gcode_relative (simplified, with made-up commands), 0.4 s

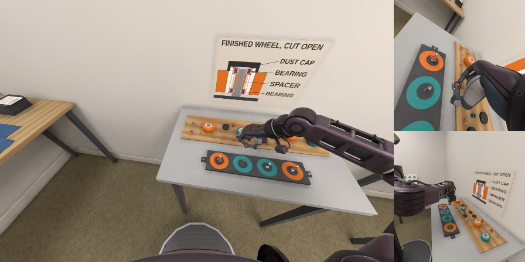R 431 -193 937, 1 -1 -100, 59 80 0, 9, tips 14 24 91, 15 53 92, 6 38 52, -8 35 48, -18 34 43. Base. Camera 129 -2 1362, 66 1 -75, 1 -100 0

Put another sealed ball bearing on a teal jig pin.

G91 G1 X-36.2 Y5.6 Z-21.0 A0.2 B-0.2 C1.0 S0.0
